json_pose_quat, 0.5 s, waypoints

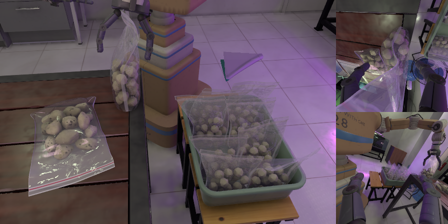R 391 -108 852, -34 94 -7, 86 34 37, 126, tips 0 -74 146, 0 74 147. L 600 368 888, 40 6 -91, -72 64 -27, 107, tips 0 63 146, 0 -61 147. Camera 996 829 1225, -57 -46 -68, -62 78 0
{"right": {"position": [0.391, -0.108, 0.852], "rotation": [0.474, -0.297, -0.668, -0.491], "gripper": 0.126, "thumb": [0.000, -0.074, 0.146], "index": [0.000, 0.074, 0.147]}, "left": {"position": [0.600, 0.368, 0.888], "rotation": [0.199, -0.422, 0.883, -0.059], "gripper": 0.107, "thumb": [0.000, 0.063, 0.146], "index": [0.000, -0.061, 0.147]}}

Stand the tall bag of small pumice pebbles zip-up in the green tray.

{"left": {"position": [0.615, 0.373, 0.828], "rotation": [0.168, -0.420, 0.889, -0.077], "gripper": 0.095, "thumb": [0.000, 0.057, 0.146], "index": [0.000, -0.053, 0.147]}}
